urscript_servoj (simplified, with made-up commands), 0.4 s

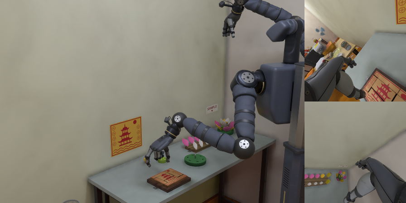R joints 144 -12 -88 50 -76 100 -117, 450 141 1380, 0 0 -100, 100 0 0, 96, tips 15 -12 123, 21 106 124, 4 106 125, -13 107 122, -28 104 102. L joints -44 13 72 120 19 -85 51, 44 650 833, -1 -1 -100, 19 -98 0, 82, tips 15 2 124, 24 -95 126, 7 -95 125, -10 -40 64, -21 -39 59. Torso joints 679. Base. Camera -1357 952 1509, 95 -19 -26, -20 -98 -2
right: servoj([2.5111, -0.2063, -1.5283, 0.8731, -1.3347, 1.7403, -2.0356])
right: rq_move(0)
right: set_thumb([0.015, -0.012, 0.123])
right: set_index([0.021, 0.106, 0.124])
right: set_middle([0.004, 0.106, 0.125])
right: set_ring([-0.013, 0.107, 0.122])
right: set_little([-0.028, 0.104, 0.102])
left: servoj([-0.7676, 0.2313, 1.2624, 2.0960, 0.3282, -1.4895, 0.8915])
left: rq_move(38)
left: set_thumb([0.015, 0.002, 0.124])
left: set_index([0.024, -0.095, 0.126])
left: set_middle([0.007, -0.095, 0.125])
left: set_ring([-0.010, -0.040, 0.064])
left: set_little([-0.021, -0.039, 0.059])
set_torso([0.679])
set_base([0.000, 0.000, 0.0000])

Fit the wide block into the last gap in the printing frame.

left: servoj([-0.8561, 0.2534, 1.3794, 2.0191, 0.5092, -1.3759, 0.7187])
left: rq_move(37)
left: set_thumb([0.014, 0.002, 0.124])
left: set_middle([0.007, -0.096, 0.125])
left: set_ring([-0.010, -0.040, 0.065])
left: set_little([-0.021, -0.040, 0.059])
